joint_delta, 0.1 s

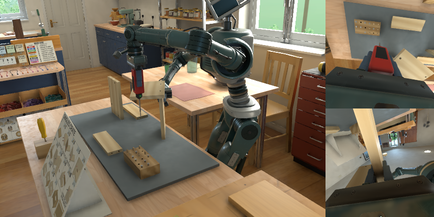R joints 56 44 -94 104 4 29 51, 376 25 190, 1 100 -2, -100 1 2, 18. L joints 127 51 -115 94 -68 93 61, 469 287 370, 0 1 -100, 39 -92 0, 42. Torso joints 441. Base. Camera 332 1534 737, 3 -93 -37, -100 -1 -5

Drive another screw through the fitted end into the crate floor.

R499498500498499501498482 L455532483489457463451490 B500500500
